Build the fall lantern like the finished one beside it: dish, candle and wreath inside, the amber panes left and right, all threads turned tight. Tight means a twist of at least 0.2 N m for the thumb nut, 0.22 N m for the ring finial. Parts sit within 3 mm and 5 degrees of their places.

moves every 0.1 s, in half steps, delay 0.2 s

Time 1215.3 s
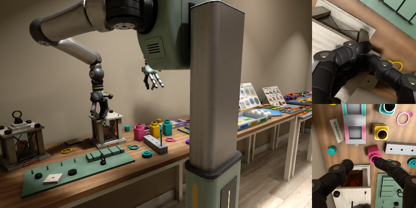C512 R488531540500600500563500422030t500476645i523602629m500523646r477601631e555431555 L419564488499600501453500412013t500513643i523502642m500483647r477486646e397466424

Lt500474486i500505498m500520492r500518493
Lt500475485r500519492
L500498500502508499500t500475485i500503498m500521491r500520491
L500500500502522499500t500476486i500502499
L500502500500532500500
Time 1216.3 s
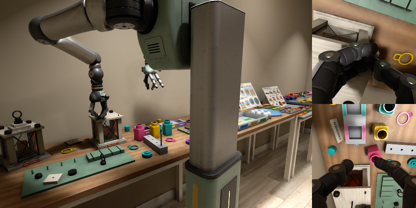C512 R488531540500600500563500422030t500476645i523602629m500523646r477601631e555431555 L419564487499600501427500432010t500511642i523508639m500482647r477486646e397464423

L500502500500530500500
L501502502500516500500t500478488m500522491r500520491
hold
hold
L501502502502518499500e502492506
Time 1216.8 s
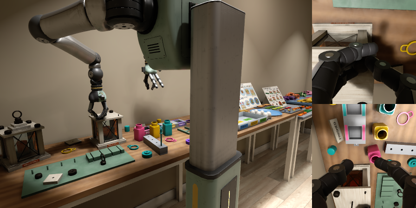C512 R488531540500600500563500422030t500476645i523602629m500523646r477601631e555431555 L418564487499600501415500447010t500510642i523508639m500482647r477486646e397463424

L500502500502532499500
L501502502500524500500
hold
hold
Lt500483492m500517493r500515494
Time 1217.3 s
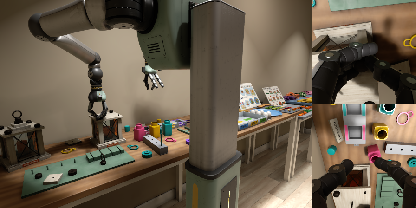C512 R488531540500600500563500422030t500476645i523602629m500523646r477601631e555431555 L418564487499600501409499459010t500510642i523508639m500482647r477486646e397461424

Lt500494498m500506498r500505498
Lt500501500m500499500r500499500
Li500499500
Li500498500r500499500
Lt500500499m500500499r500499500
Lt500502500i500496501m500498500r500497500
Lt500508501i500487504m500494500r500492500
Lt500513502i500479506m500493500r500490500
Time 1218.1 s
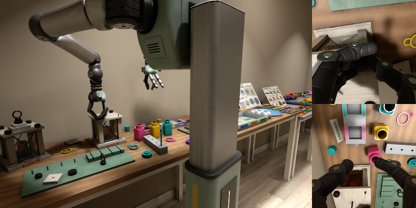C512 R488531540500600500563500422030t500476645i523602629m500523646r477601631e555431555 L418564488499600501408499460017t500514642i523507639m500479647r477484647e397461424

Lt500515503i500478506m500496500r500493500
Li500481504r500498500
Lt500503501m500499500
Lt500498500i500493501
Li500496501
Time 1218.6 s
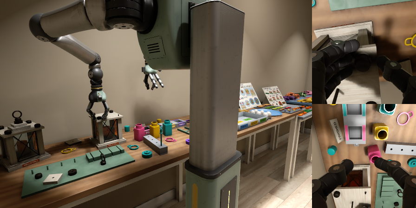C512 R488531541500600500563500422030t500476645i523602629m500523646r477601631e555431555 L418564488499600501408500460035t500528645i523481646m500475646r477476646e397462424

hold
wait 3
L501494498
L501490498500494500500t500497500i500502500m500501500r500502500
L504490499500464500500t500493498i500504499m500504499r500503499
L506496500500432500500t500490497i500506499m500506499r500505499
